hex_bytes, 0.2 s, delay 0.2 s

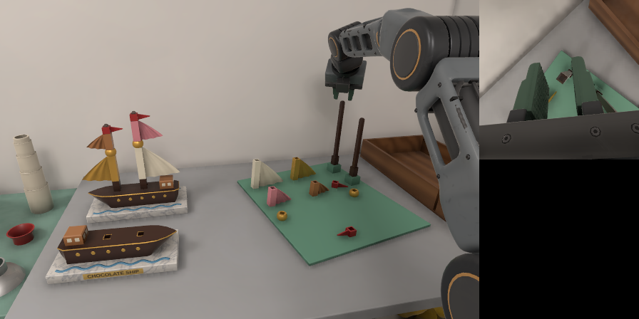R 294 203 903, 23 77 60, 93 1 -38, 28. Base. Camera 1240, 0 41 91, 100 0 0

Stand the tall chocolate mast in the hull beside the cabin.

7408018E3800800800B4F800800800
